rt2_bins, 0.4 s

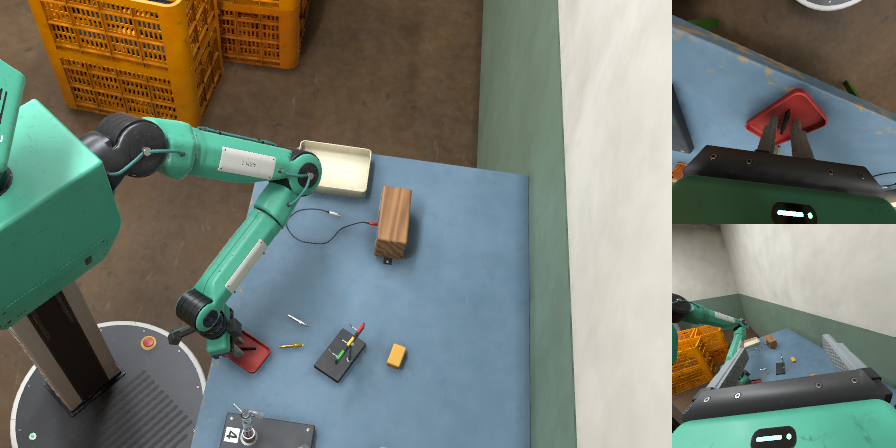R 639 -98 540, -11 99 -7, 99 11 7, 110. L 324 256 27, 23 26 -94, -76 65 -1, 20. Camera 932 -162 1664, -35 42 -84, 72 70 5

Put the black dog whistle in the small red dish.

0 128 128 128 128 128 128 0 119 117 175 130 128 128 185
